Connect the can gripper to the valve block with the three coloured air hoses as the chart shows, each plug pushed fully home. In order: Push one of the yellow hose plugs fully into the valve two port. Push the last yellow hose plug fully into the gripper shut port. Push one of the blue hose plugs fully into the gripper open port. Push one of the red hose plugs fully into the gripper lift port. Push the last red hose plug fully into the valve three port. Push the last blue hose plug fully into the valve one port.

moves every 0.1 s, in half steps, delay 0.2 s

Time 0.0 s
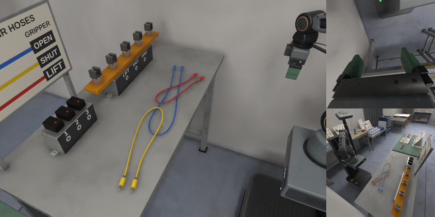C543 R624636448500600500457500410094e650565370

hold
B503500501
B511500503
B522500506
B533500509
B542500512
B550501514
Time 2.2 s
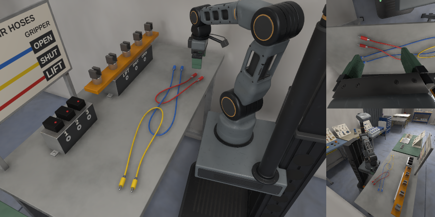C543 R535636472500600500472500404094e573565400

hold
hold
R486502479500490500460
R469506455500480500460
R456508431501472502460
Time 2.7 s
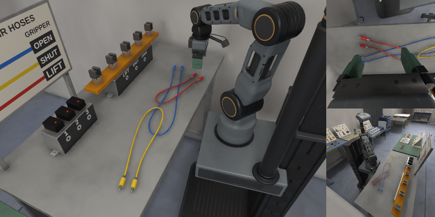C543 R535636472500600500472500404094e573565400

R447510419501468502500
R443512412499464502460
R440512411499462502460
R440512410499462502462
R440510410499462502500
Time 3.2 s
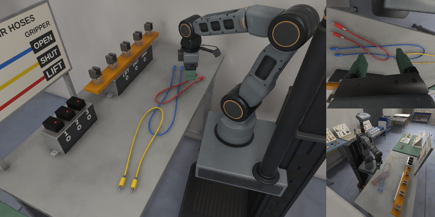C543 R522639451499600500502500400068e582567397

R442512410497462503500
R442512410497462503500
R440512411497464503500
R440512409499464502500
R442512408499462502500
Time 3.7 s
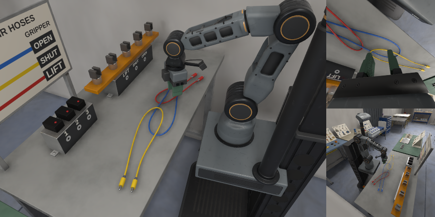C543 R506642426498600499537500407035e586566406

R442512410497462503500
R440512411497462503500
R440512411497462503500
R440512411497462503500
R442512410496462501500
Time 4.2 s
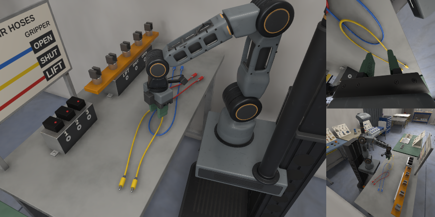C543 R491645401497600497567500426035e572564413

R442512410498462501500
R440512411499462502500
R440514411497464503500
R442514410496464501500
R446512415498464501500
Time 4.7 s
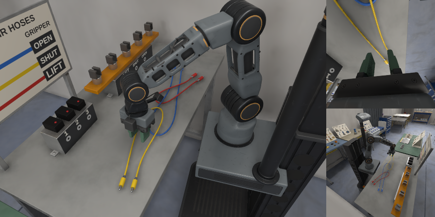C543 R475649377497600495589500454035e551565407

R451510426498468501500
R462508446496476501500
R475506463498484501500
R489502482
hold
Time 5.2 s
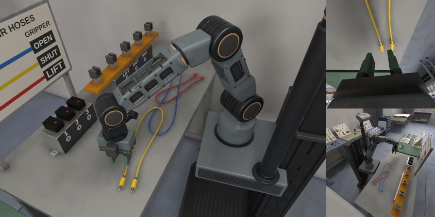C543 R463651358499600493598499480035e535572397

R498500501499500502500
hold
hold
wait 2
R502524499
R505548496
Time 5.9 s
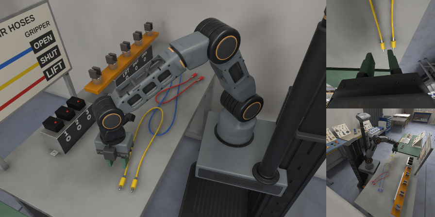C543 R462651356498600492598500482035e534573396

R505558496498502499500
R504558499
R502552499
R501544498
R502536499
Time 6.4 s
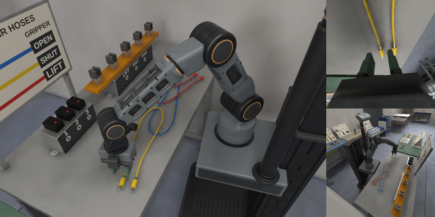C543 R463663356499600491598499481035e530575394

R501530502
R498518501
R500506500
hold
R500498500500500500465
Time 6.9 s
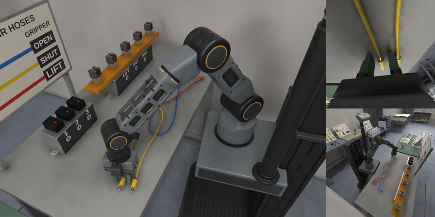C543 R463672355499600491598500481035e527578392

R500500500
hold
hold
hold
hold
hold
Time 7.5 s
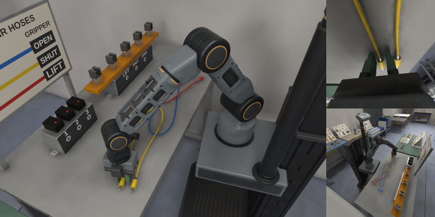C543 R463673355499600491598500481021e527578392

hold
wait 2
R497476505500508500500
R492452510500516500500
R488442516501526502500
R484448519500532500500
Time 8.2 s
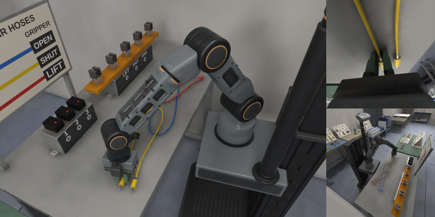C543 R463671356499600492598499479015e528577393

R485462521500536500500
R483474521500536500500
R483480521500536500500
R483484523502536499500
R483490523502536499500
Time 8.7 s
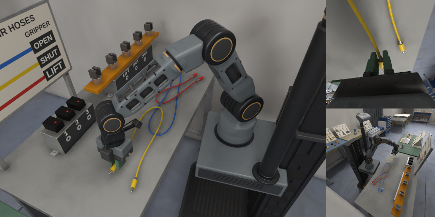C543 R459659361496600492587500451015e531574396

R483494521500536500500
R483496521500536500500
R483496523500536500500
R483498523500536500500
R485500523502536499500
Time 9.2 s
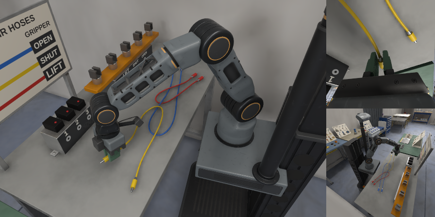C543 R454656367494600495565500424015e530574398

R483500523502536499500
R483500521500536500500
R483500521500536500500
R483500523500536500500
R482500524500538500500
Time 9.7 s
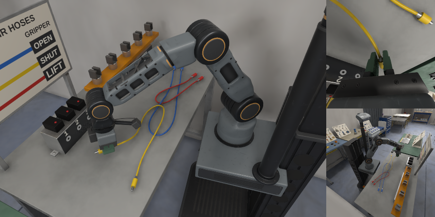C543 R450656373493600497535500406015e527575399

R482500524500536500500
R482502526500536500500
R479502529500536500500
R475504530500536500500
R471508531500536500500
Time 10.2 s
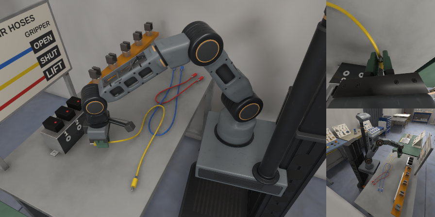C543 R445656379493600500500500400015e524577401

R466510536500536500500
R461512540500534500500
R461514540500528500500
R464514535500520500500
R479508520500510500500
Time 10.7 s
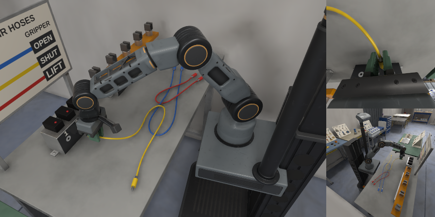C543 R436658389494600502466500406015e517582403

hold
hold
hold
hold
R492506515
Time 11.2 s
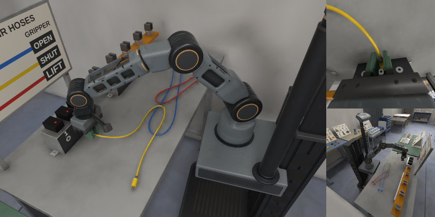C543 R431660393494600503457500410015e513585404

R483512529501498502500
R483512528
R484504517
R484502511
R484502509
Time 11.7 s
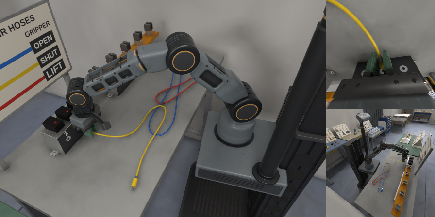C543 R428662398494600503458500409015e511587406

R484500509
R482500509
R478500510
R478500510
hold
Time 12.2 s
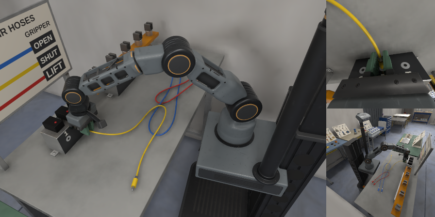C543 R424662400494600503458500409015e508590407

hold
R497500503
R502500499
R504500499
R504500499
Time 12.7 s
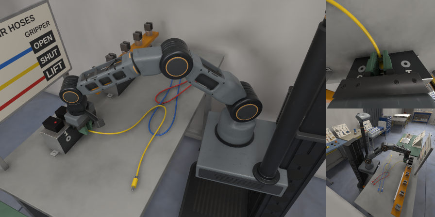C543 R423662400494600502458500409015e507592407

hold
hold
R504500499502500499513
hold
hold
hold
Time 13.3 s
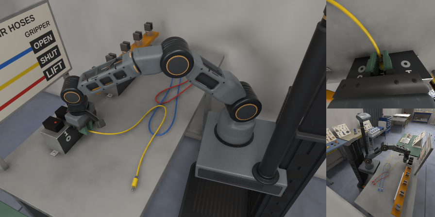C543 R423662400493600503459500409015e508591407

hold
hold
R504486499500500500508
R509464495
R521452486500492500500
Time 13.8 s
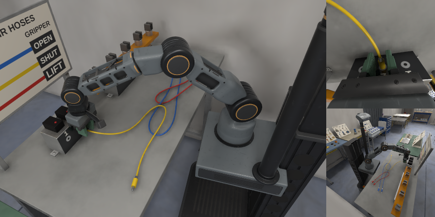C543 R423662400493600504459500409028e508591407

R532452475500480500500
R535464470500470500500
R535484468500464500500
R533496468499464498500
R531498469499464498500
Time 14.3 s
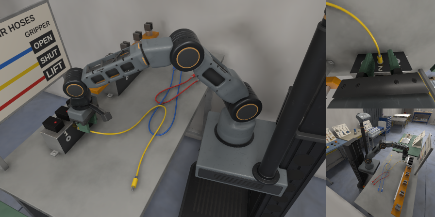C543 R430651395493600503471500404036e515584405

R531500471500464500500
R531500469500464500500
R531498469500464500500
R531500469500464500500
R533500468499464498500
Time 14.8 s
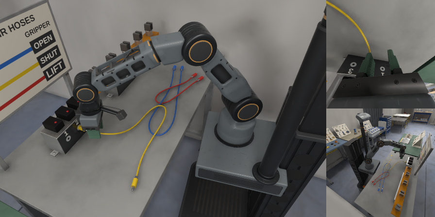C543 R439651387492600500506500400036e522578403

R533498470499464498500
R531500471500464500500
R531500469498464501500
R533500468500464500500
R531498469500464500500
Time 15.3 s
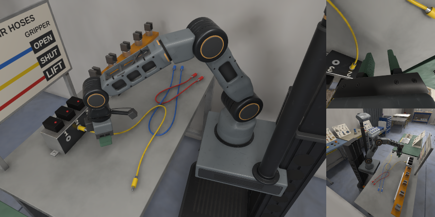C543 R448651378493600497540501408036e528575402

R531498469500464500500
R531500471499466498500
R533500470499464498500
R533500468500464500500
R533498468500464500500
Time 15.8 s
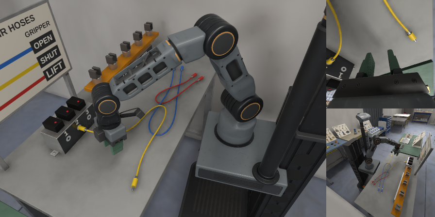C543 R457651370494600495569500428036e534572400

R531500471500464500500
R531500471500464500500
R533500468499464498500
R529500471499466498500
R526500474500470500500
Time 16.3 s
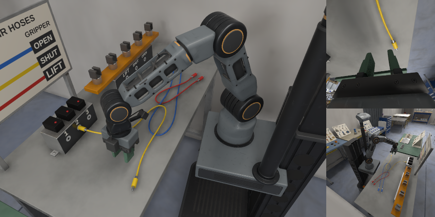C543 R466651361496600493590501456036e538570399

R523498479500476500500
R517498485500484500500
R508500492498490501500
hold
hold
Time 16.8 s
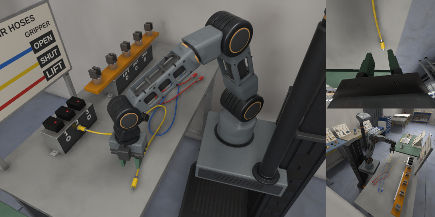C543 R473651355498600493598500480036e541569398

hold
R500526500
R500552500
R500562500501500498500
R501558502
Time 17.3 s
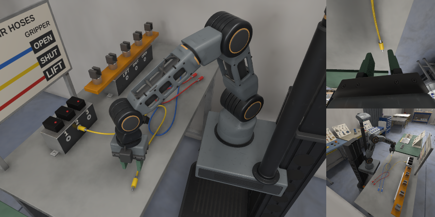C543 R473655354498600492598500482036e541570397

R501552502
R501546502
R502538499
R500532500
R500518500
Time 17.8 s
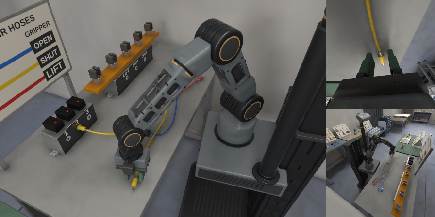C543 R473669355499600493598499482036e535573394

hold
hold
R500500500500500500465
hold
hold
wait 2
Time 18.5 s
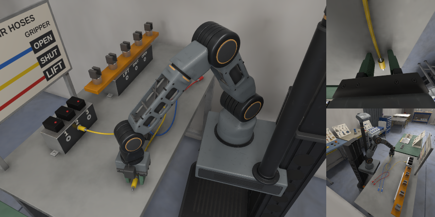C543 R473673355499600492598499482036e533574393

hold
hold
hold
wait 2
R498474507500508500500
R493446519500518500500
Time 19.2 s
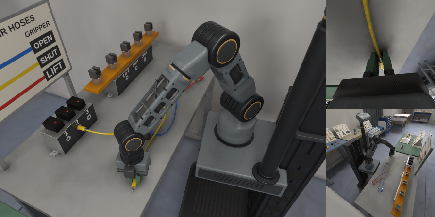C543 R473673355499600492598499482015e533574393

R486434539500528500500
R475438561500534500500
R466458580500536500500
R461480593502536499500
R461496600502534499500
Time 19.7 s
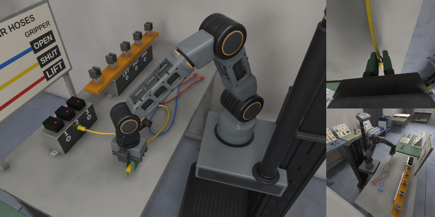C543 R470660363497600492593500463015e538570399

R461500602502534499500
R466500605502536499500
R475500606501536502500
R486500609501536502500
R494500609502536499500
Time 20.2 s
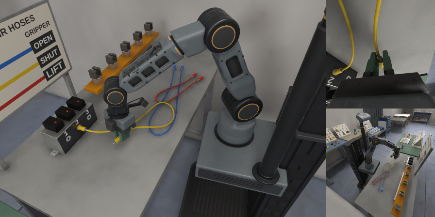C543 R460657387496600494578499437015e535570407

R500502608502538499500
R509502608502538499500
R517500607502536499500
R521500606502536499500
R527500607500538500500
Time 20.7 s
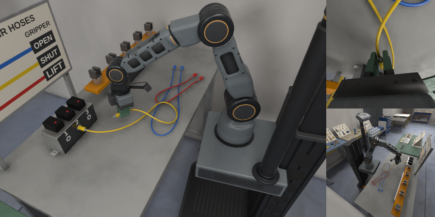C543 R458658420494600496547500412015e536570415

R531500606500538500500
R535500605502536499500
R535500605502536499500
R535500605502536499500
R534500603502536499500
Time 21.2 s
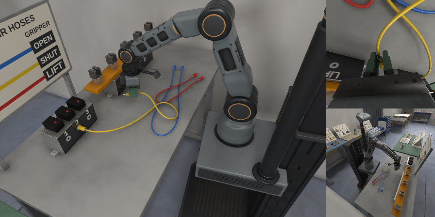C543 R465658449493600498513499401015e539570423

R534502601502536499500
R529506600500536500500
R521512594500534500500
R514518581502532499500
R506518567502526499500
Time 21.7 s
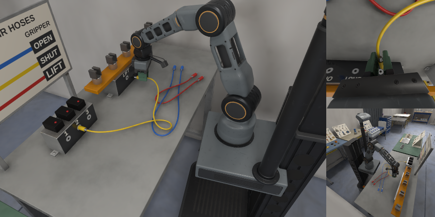C543 R474658477493600501478499402015e539572433

R502516551500520500500
R500510529500512500500
hold
hold
hold
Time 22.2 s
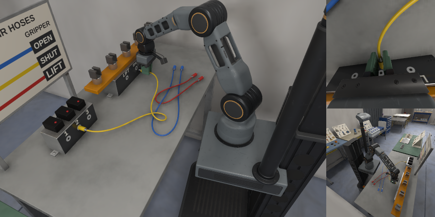C543 R475662494494600502457499410015e535577441

hold
hold
R499500502
R494500514500498500500
R488500526
R485502523
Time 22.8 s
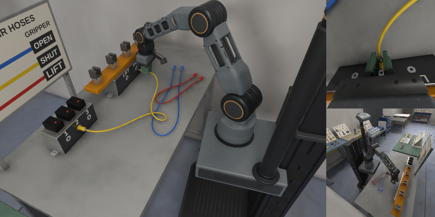C543 R475662494494600503457500409015e535577441

R483502515
R480500510502500501500
R480500510
R476500511
R478500510
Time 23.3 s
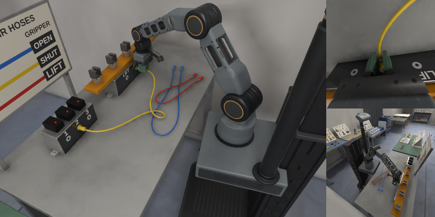C543 R471662499494600503458500409015e532580445

R480500510
hold
hold
R497500503
R502500499
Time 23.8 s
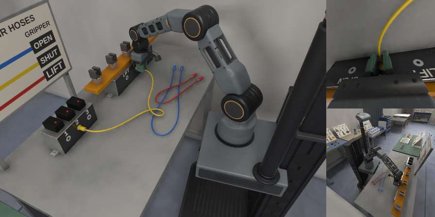C543 R469662500494600503458500409015e530582446

R504500499
hold
hold
R504498499500498500513
hold
hold
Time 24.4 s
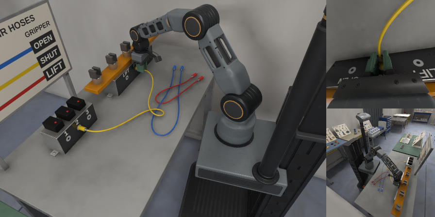C543 R469662500493600504458500409015e530581446

hold
hold
hold
R501488498499500498508
R509466495
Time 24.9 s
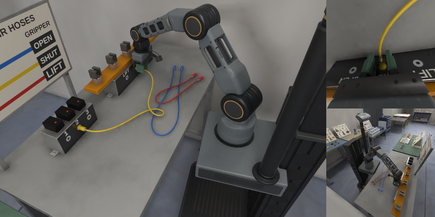C543 R469662500493600504459500409028e531581445

R520452497500508500500
R533452499500520500500
R538466504500530500500
R539484508500534500500
R536494511500534500500
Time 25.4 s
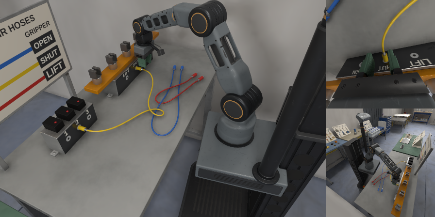C543 R475652499494600504449501414036e535577442

R534498511500536500500
R534500509500536500500
R534500511500534500500
R534500511500534500500
R534500511500536500500
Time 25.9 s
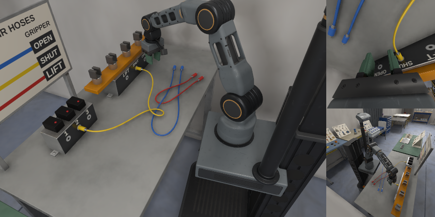C543 R485651502495600506424500436036e540574441

R534500511500536500500
R534498509500534500500
R534498509500534500500
R534500509500534500500
R534500511500536500500
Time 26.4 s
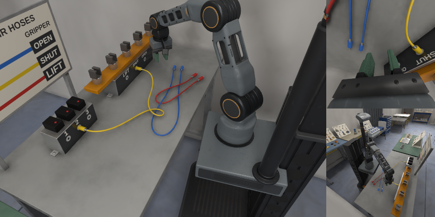C543 R494651505497600507406500465036e544572440

R534500511500536500500
R534500511500534500500
R534500511500534500500
R534500509500534500500
R531500508500532500500
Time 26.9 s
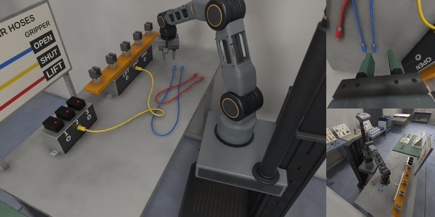C543 R504651508499600508400500498036e548571440

R525498508501526498500
R518498505501518498500
R509500504500510500500
hold
hold
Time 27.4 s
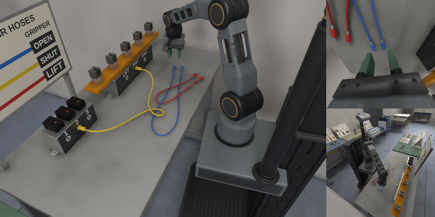C543 R510651510502600508402500522036e550571440

hold
R496524501500498500500
R495550504500496500500
R493562504500494500500
R494560502500494500500
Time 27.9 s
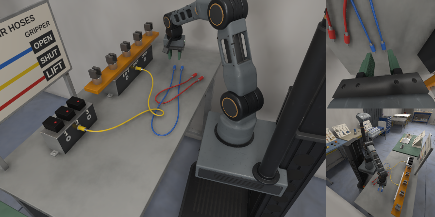C543 R510655511502600508402500522036e550571441

R496554501
R497546503
R498538501
R499532498
R500518500
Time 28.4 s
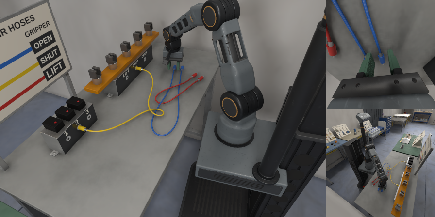C543 R509669512502600508402500519036e546575447

hold
hold
R502500499498498501465
hold
R500500500500500500500
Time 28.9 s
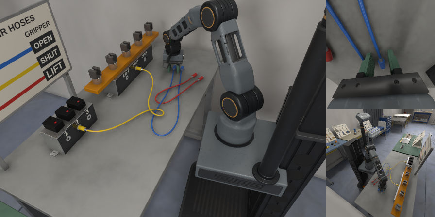C543 R509673512502600508402500519036e545576448

hold
hold
hold
hold
hold
